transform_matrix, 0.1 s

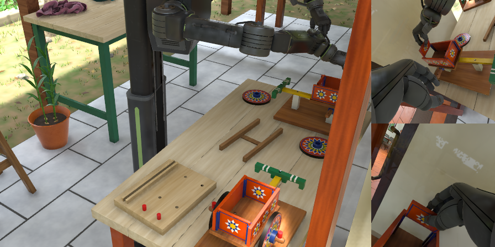R 700 -10 211, 46 10 -88, 87 -24 43, 3, tips 13 31 104, 20 47 105, 5 47 105, -9 34 52, -18 34 48. L 542 201 254, 0 0 -100, -64 76 0, 17, tips 13 -24 105, 20 -54 105, 5 -54 105, -8 -34 55, -17 -33 50. Base. Camera 560 -1472 872, -27 80 -54, 95 32 0
right matrix: 0.174 0.869 0.463 0.700 0.965 -0.244 0.096 -0.010 0.197 0.430 -0.881 0.211; gripper: 0.003; thumb: 0.013 0.031 0.104; index: 0.020 0.047 0.105; middle: 0.005 0.047 0.105; ring: -0.009 0.034 0.052; little: -0.018 0.034 0.048
left matrix: -0.765 -0.644 -0.005 0.542 -0.644 0.765 -0.002 0.201 0.005 0.002 -1.000 0.254; gripper: 0.017; thumb: 0.013 -0.024 0.105; index: 0.020 -0.054 0.105; middle: 0.005 -0.054 0.105; ring: -0.008 -0.034 0.055; little: -0.017 -0.033 0.050
base: 0.000 0.000 0.000

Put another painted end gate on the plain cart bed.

right matrix: 0.211 0.932 0.296 0.710 0.955 -0.261 0.141 -0.013 0.209 0.253 -0.945 0.212; gripper: 0.000; thumb: 0.013 0.034 0.104; index: 0.020 0.045 0.105; middle: 0.005 0.046 0.104
left matrix: -0.765 -0.644 -0.005 0.543 -0.644 0.765 -0.002 0.201 0.005 0.002 -1.000 0.254; gripper: 0.018; thumb: 0.012 -0.024 0.104
